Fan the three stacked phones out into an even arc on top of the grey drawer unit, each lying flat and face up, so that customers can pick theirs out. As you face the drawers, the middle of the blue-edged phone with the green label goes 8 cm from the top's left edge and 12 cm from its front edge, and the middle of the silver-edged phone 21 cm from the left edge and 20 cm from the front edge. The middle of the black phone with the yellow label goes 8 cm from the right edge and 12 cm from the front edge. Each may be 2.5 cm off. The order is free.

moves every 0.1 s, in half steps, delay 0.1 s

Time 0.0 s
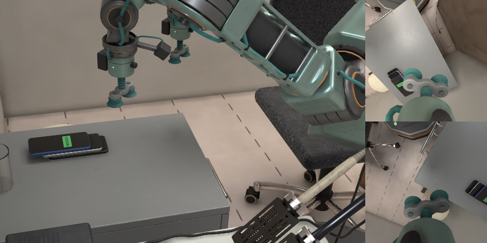C533 R508672593501600500450501414040e570577611 L477655508500600499450499413040e513575452

hold
R505496505 L493502509500504500500
R515488512 L481508524500508500500
R527480524 L462518542500516500500
R538472531 L448530558500522500500
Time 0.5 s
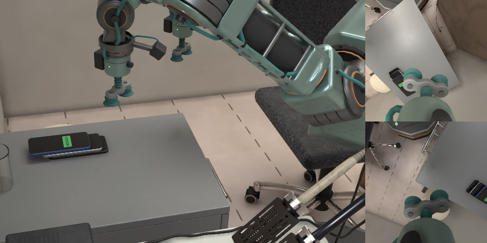C533 R510670595501600500450501414040e571576612 L475656511500600499446499416040e512574454

R542468536 L439542569500526500500
R542468536 L434554574502528502500
R537474529 L434562572502528502500
R528480522 L439568569502528502500
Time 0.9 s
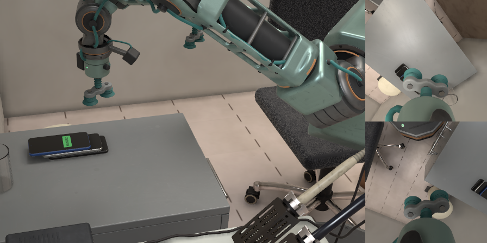C533 R518664602500600500450500414040e580570618 L462665525501600499432500427040e504578472

R517488512 L441572567502528502500
R505494505 L441576565502526502500
L442578563502526502500
L444580561502528500500
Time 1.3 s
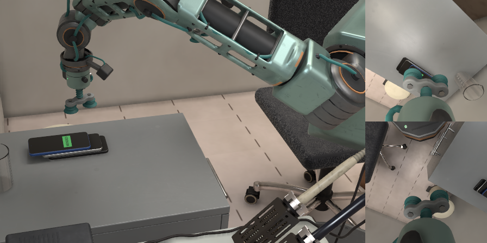C533 R521662604501600500450500414040e584568620 L450681539501600499419500442040e497588491

L446582560502528502500
L448582558502528502500
L451582554502526502500
L456580549502526502500
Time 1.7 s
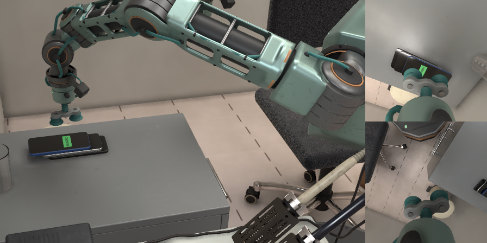C533 R521662604501600500450501414040e584568620 L437700552501600499408501461040e494611514

L465568538502524502500
L475550525502520502500
L486528514502512502500
hold
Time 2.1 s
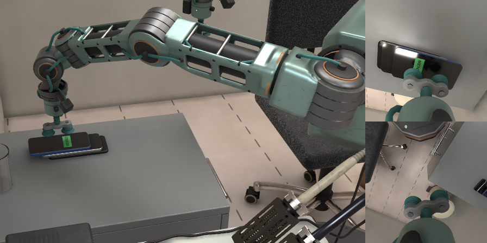C533 R521662604501600500450501414040e584568620 L432711558501600500403501474040e495627523

hold
hold
L500514500
L500528500
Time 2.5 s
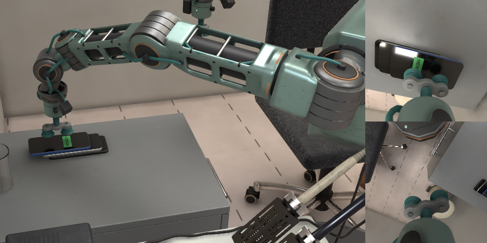C533 R521662604501600500450500414040e584568620 L432711558500600500403500474040e495627523

L500536500
L498532500500500500460e501536506
L500526500e503532504
L500518500e501522504
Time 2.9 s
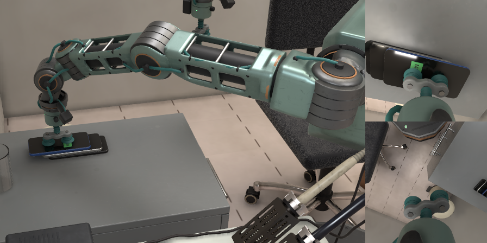C533 R521662604501600500450501414040e584568620 L432718558501600500403501475040e496633523

L500510500
hold
L500502500
L500496500
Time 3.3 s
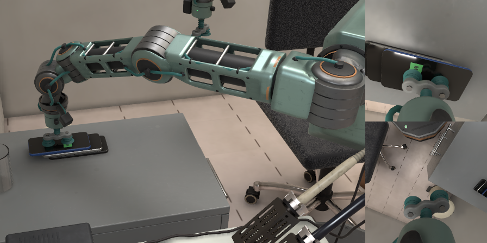C533 R521662604501600500450500414040e584568620 L432719558501600500403501475000e496636524

L500480498
L500464498
L500456500
L502460500
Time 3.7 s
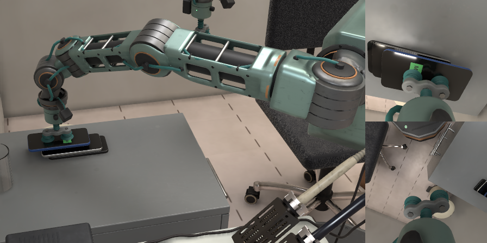C533 R521662604501600500450500414040e584568620 L432715558500600500403500475000e495632523

L500476500
hold
hold
hold
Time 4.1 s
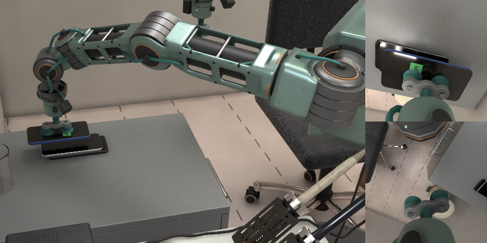C533 R521662604501600500450500414040e584568620 L432710558501600500403501474000e495628523

L517500490500498500500
L539500479500496500500
L563498464500494500500
L582498454500494500500
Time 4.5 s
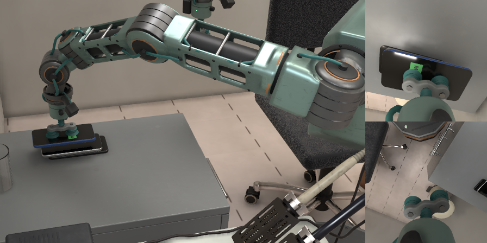C533 R521662604501600500450500414040e584568620 L439711554500600500404500472000e493618515

L595498448500494500500
L602498446500494498500e489446414
L604500443498492498500
L602502444498492498500
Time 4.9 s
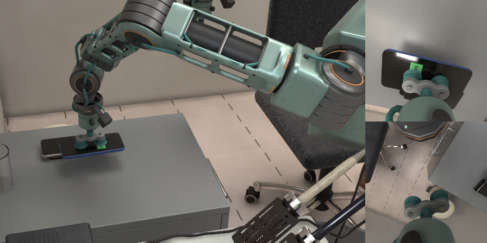C533 R521662604501600500450500414040e584568620 L457711545499600500405499468000e491607501

L602502442498492498500
L602502442500492498500
L604504443500492498500e502486440
L602504444500494498500e502492450
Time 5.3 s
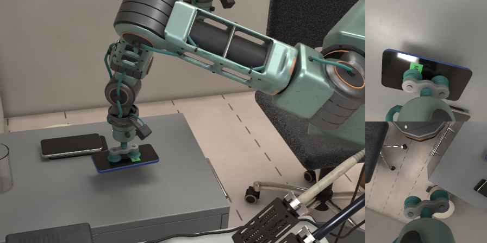C533 R521662604501600500450500414040e584568620 L478711533499600500407499463000e491600487

L602508442498494498500e502496456
L598516444498492498500
L576534457498492498500
L552548470500492498500
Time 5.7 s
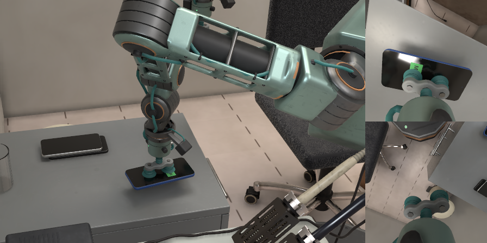C533 R521662604501600500450500414040e584568620 L499714522499600500409499459000e491600478

L526550485500494498500
L511540495500496500530
L502526500500498500500
L500514500
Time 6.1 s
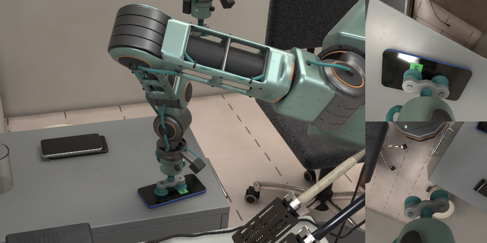C533 R521662604501600500450501414040e584568620 L504723519500600500411500455000e489607480

hold
hold
hold
hold
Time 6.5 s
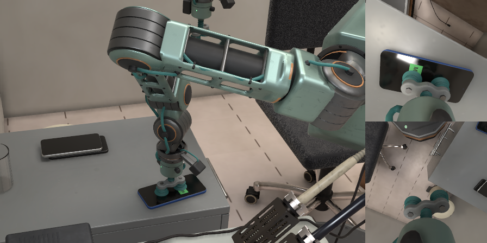C533 R521662604501600500450500414040e584568620 L504724519500600500411500455040e488608480

R500500500
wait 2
L500488500
L496472501
L483454510500502500500
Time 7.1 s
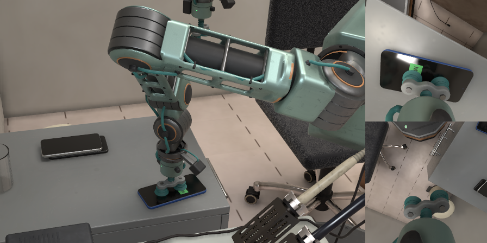C533 R521662604501600500450501414040e584568620 L504722519500600500411500455040e489606479

L465442522500504500500e514460488
L440454541500506500500
L421478552500506500500
L410494559500508500500
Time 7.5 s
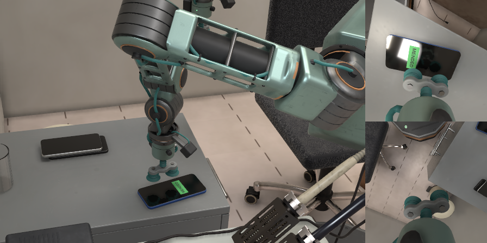C533 R521662604501600500450501414040e584568620 L495713525500600500409500458040e491600481

L408498561500508500500
L408498561500508500500
L410498559500508500500e497522554
L410500559500508502500
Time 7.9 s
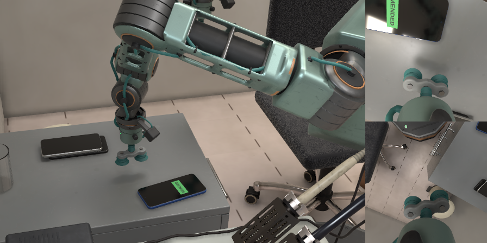C533 R521662604501600500450501414040e584568620 L475713538501600500407501463040e491603492

L410500559502508502500
L410500559502508502500
L410500557500508502500
L417500554500508502500
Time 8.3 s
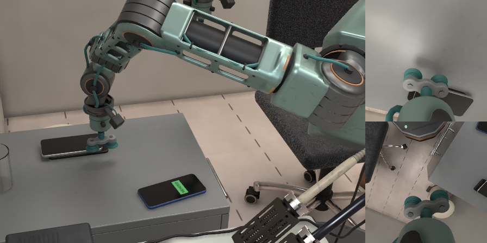C533 R521662604501600500450501414040e584567620 L456713550501600500405501469040e492610507

L425500549502508502500
L443500537502506502500
L461500525500504502500
L480500512
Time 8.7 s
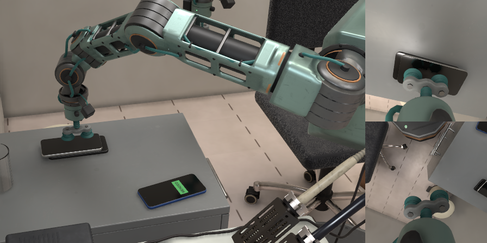C533 R521662604501600500450501414040e584567620 L443713558501600500404501473040e494618517

hold
hold
hold
L498514500
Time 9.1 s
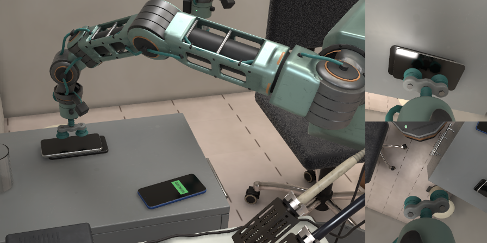C533 R521662604501600500450501414040e584567620 L441713560500600500404500474040e495621520

L498530500
L500538500
L500534500500500500460
L500526500
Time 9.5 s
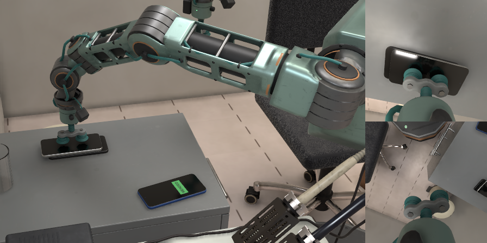C533 R521662604501600500450501414040e584568620 L440718560500600500404500474040e495625521

L500520500
hold
hold
L500502498
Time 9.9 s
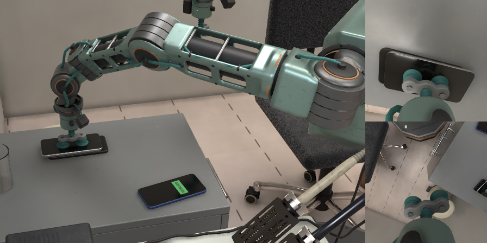C533 R521662604501600500450500414040e584567620 L440721560500600500403500474000e495628521

L500496498
L500480500
L500464500
L500456500
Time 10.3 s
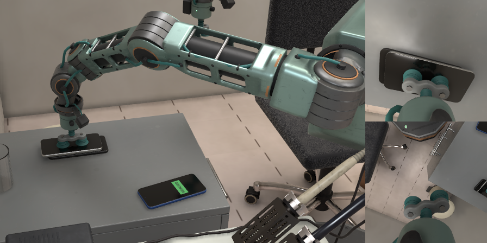C533 R521662604501600500450501414040e584568620 L440720560500600500403500474000e495626521

L502460500
L500476500
L500492500
hold
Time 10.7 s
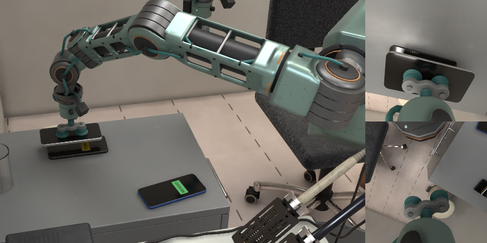C533 R521662604501600500450500414040e584567620 L441713560500600500404500474000e495620520

hold
L515500494
L534500486e490472466
L557500477
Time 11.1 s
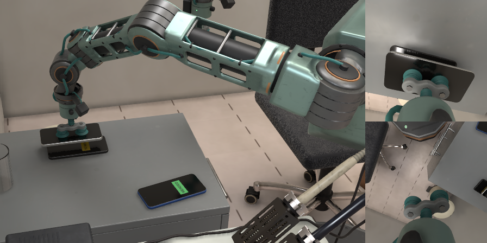C533 R521662604501600500450500414040e584568620 L442713559500600500404500474000e494618517

L576500469
L589502465
L595502464
L598508462
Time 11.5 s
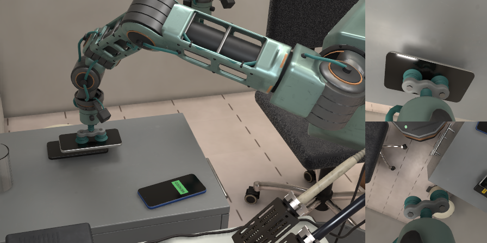C533 R521662604501600500450500414040e584568620 L456713554499600500403499474000e492610508

L591514465e493484457
L572528471
L551538480
L528540489
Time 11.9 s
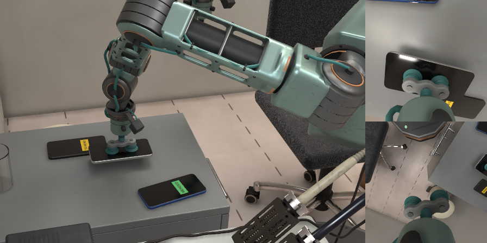C533 R521662604501600500450500414040e584568620 L476717546500600500403500474000e491607499

L511534495500502500530
L502522498
L500512500
hold
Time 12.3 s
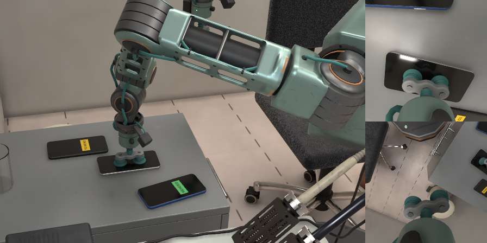C533 R521662604501600500450500414040e584568620 L478723545500600500403500475040e490610500

hold
hold
L500502500
hold
hold
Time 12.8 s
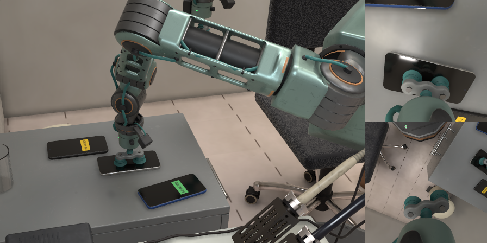C533 R521662604501600500450501414040e584568620 L478724545500600500403500475040e490610500

L500490500
L496476501
L481462508
L464456516
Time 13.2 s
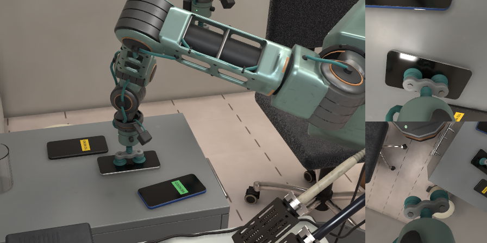C533 R521662604501600500450501414040e584568620 L477720546500600500403500475040e491608500

L438466528
L419482538
L410494541
L412498541
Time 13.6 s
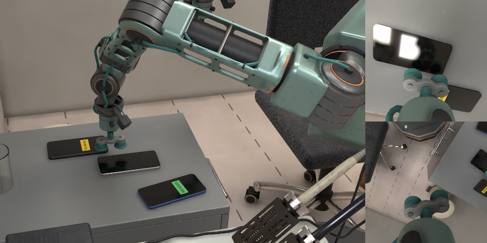C533 R521662604501600500450501414040e584568620 L461715553500600500403500475040e492609507

L421500538
L430500531
L447500523
L462500517
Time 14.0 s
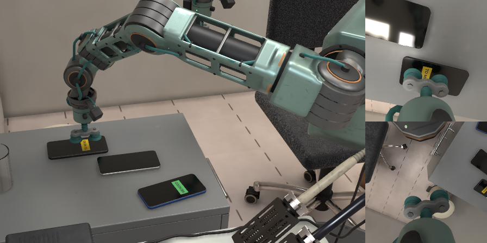C533 R521662604501600500450501414040e584568620 L448715559500600500403500475040e494616516

L481500508
hold
hold
L500500500
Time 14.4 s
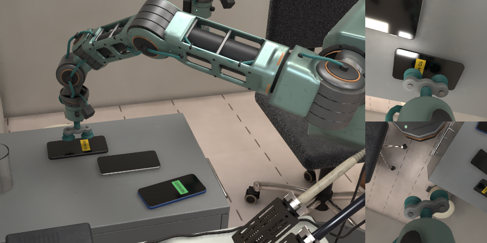C533 R521662604501600500450501414040e584568620 L444715561500600500403500475040e495620519

L500502500
L500516500
L500530500
L500536500
L500534500500500500460
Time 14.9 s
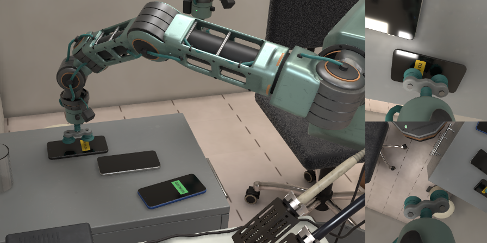C533 R521662604501600500450500414040e584568620 L444718561500600500403500475040e495622520

L500526500
L500520500
L500510500
hold
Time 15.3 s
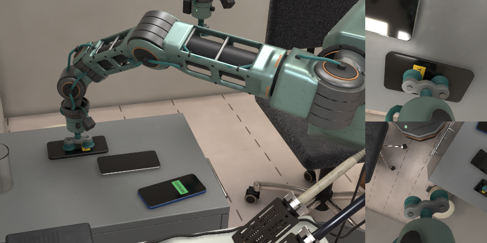C533 R521662604501600500450500414040e584568620 L444723561500600500403500475000e495627521

L500502500
L500496500
L500480498
L500464500e497476490
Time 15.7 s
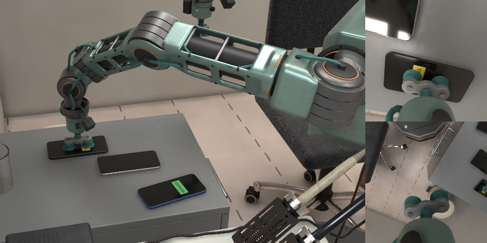C533 R521662604501600500450500414040e584568620 L444723561500600500403500475000e495627521

L500456500
L502462500
L500474500
hold
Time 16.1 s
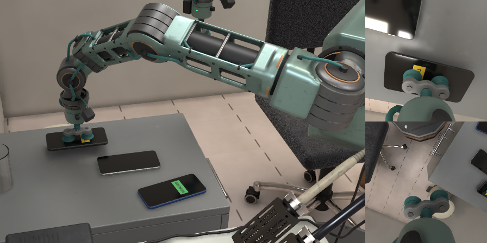C533 R521662604501600500450500414040e584568619 L444716561500600500403500475000e494621519

hold
hold
L515500506
L532498514500504500500
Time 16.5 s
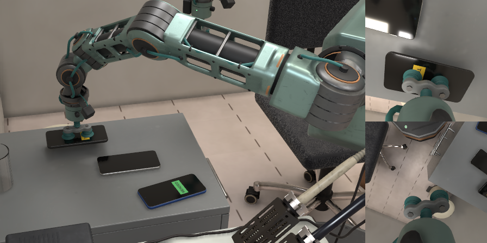C533 R521662604501600500450500414040e584568619 L444715561500600500403500475000e494621519

L555496525500506500500
L572496535500508498500
L586498539500510498500
L591498542500510500500
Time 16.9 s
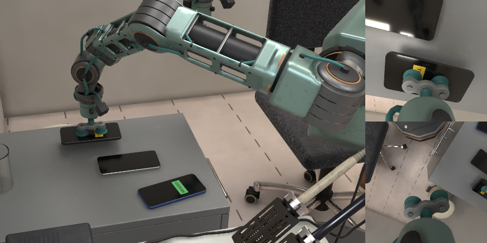C533 R521662604501600500450501414040e584568619 L454715566500600500402500478000e495616519

L593496542500510500500
L593498542500510498500e512486518
L589502542500510498500
L586510539500510500500
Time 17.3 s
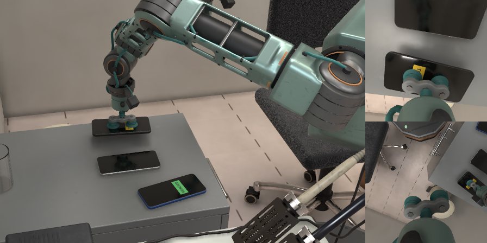C533 R521662604501600500450500414040e584568620 L474714575500600500401500486000e498611523

L569524531500510500500
L548534522500508500500
L525536511500508498500
L508532503500506500530
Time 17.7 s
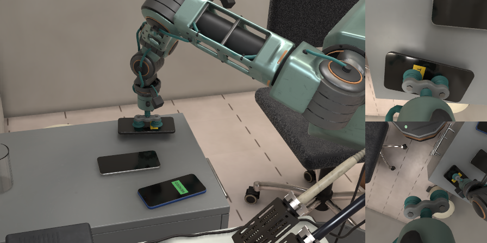C533 R521662604501600500450500414040e584568620 L489720582500600500400500493000e502614529

L500522500
L500512500
hold
hold
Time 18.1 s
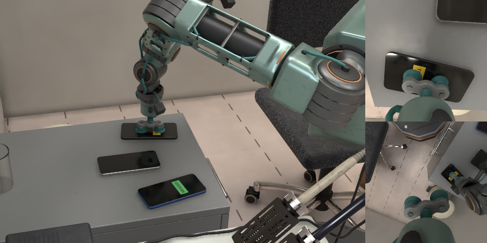C533 R521662604501600500450500414040e584568620 L489723582500600500400500495040e502616530

hold
hold
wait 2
L500488498
L500468498
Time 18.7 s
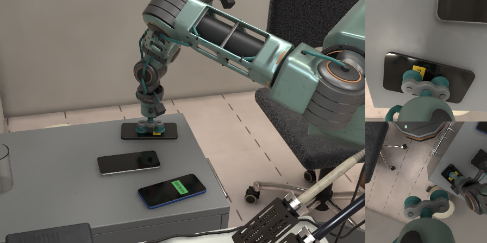C533 R521662604501600500450500414040e584568620 L489724582500600500400500495040e502616530

L505440493
L512416485e498436466
L526406469
L538410452
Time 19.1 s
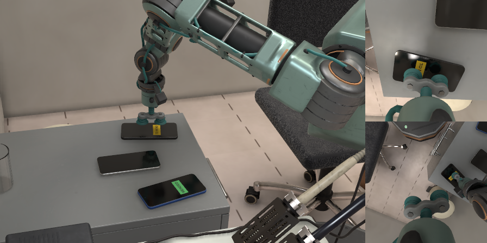C533 R521662604501600500450500414040e584568620 L490713580500600500400500495040e502607527

L547420444
L550434442
L540452453
L526468467
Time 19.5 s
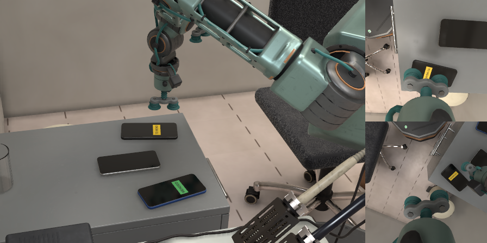C533 R521662604501600500450500414040e584568620 L499696570499600500400499495040e502592514

L512486483
L505496495
hold
hold
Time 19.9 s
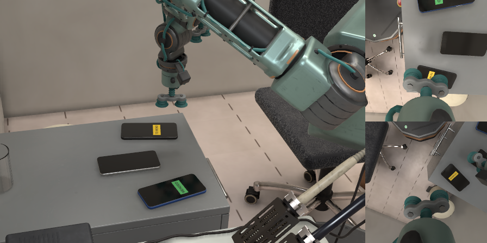C533 R521662604501600500450500414040e584568620 L503692565500600500400500495040e503588510

hold
hold
hold
hold
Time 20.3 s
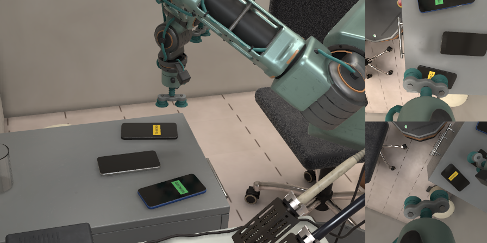C533 R521662604501600500450500414040e584568620 L503692566500600500400500495040e503588510

hold
hold
hold
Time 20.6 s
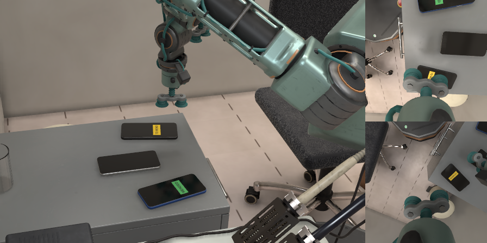C533 R521662604501600500450500414040e584568620 L503692566500600500400500495040e503588510

hold
hold
hold
hold
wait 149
done
